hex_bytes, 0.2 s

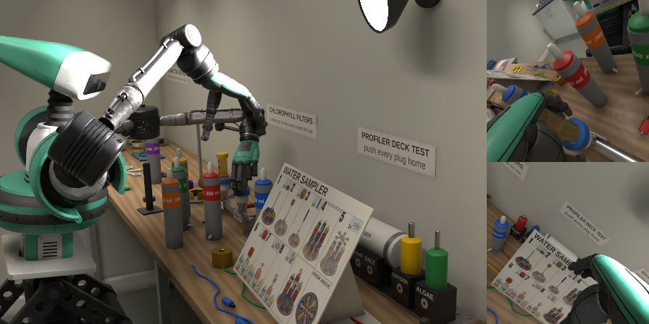R -35 237 1267, 0 100 0, 91 0 41, 96, tips 15 -12 123, 21 106 124, 4 106 125, -13 107 122, -28 104 102. L -25 493 1749, 1 100 -1, 26 0 97, 63, tips 16 -8 124, 24 -86 126, 6 -86 126, -10 -40 63, -22 -40 57. Base. Camera 623, -1 23 97, 100 4 0

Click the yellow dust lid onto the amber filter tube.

8008008008008008000008008008008008008008008008008008008008008008007FF8017C47FF8017AB59C80080080080080080080080080080080080080280B812800800800
